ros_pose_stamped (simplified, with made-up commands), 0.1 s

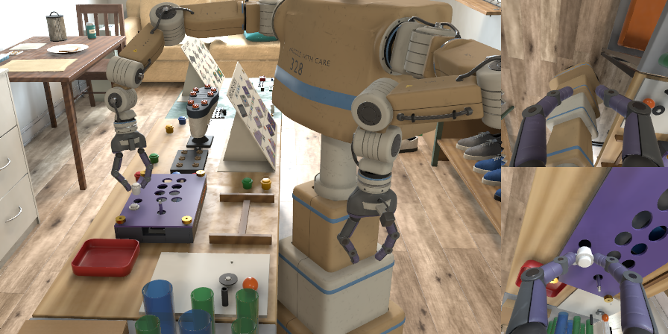R 476 -284 103, 2 19 -98, -100 8 -1, 23, tips 0 -20 146, 0 19 147. L 246 368 162, 0 0 -100, 93 -37 0, 32, tips 0 24 146, 0 -24 147. Base. Camera 871 969 749, -47 -77 -43, -85 53 -2
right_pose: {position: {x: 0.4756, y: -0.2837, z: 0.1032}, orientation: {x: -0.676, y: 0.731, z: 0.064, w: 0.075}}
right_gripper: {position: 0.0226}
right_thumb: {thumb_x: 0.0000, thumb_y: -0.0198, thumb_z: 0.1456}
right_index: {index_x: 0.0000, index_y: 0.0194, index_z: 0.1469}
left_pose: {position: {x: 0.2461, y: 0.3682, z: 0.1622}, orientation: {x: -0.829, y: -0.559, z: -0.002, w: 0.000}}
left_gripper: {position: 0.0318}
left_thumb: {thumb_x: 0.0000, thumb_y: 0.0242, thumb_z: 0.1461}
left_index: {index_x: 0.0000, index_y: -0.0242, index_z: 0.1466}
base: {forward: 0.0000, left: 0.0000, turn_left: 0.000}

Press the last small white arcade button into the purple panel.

right_pose: {position: {x: 0.4752, y: -0.2827, z: 0.0906}, orientation: {x: -0.677, y: 0.731, z: 0.047, w: 0.063}}
right_gripper: {position: 0.0076}
right_thumb: {thumb_x: 0.0000, thumb_y: -0.0117, thumb_z: 0.1428}
right_index: {index_x: 0.0000, index_y: 0.0069, index_z: 0.1432}
left_pose: {position: {x: 0.2462, y: 0.3682, z: 0.1622}, orientation: {x: -0.829, y: -0.559, z: -0.002, w: 0.001}}
left_gripper: {position: 0.0322}
left_index: {index_x: 0.0000, index_y: -0.0246, index_z: 0.1465}
base: {forward: 0.0000, left: 0.0002, turn_left: 0.000}
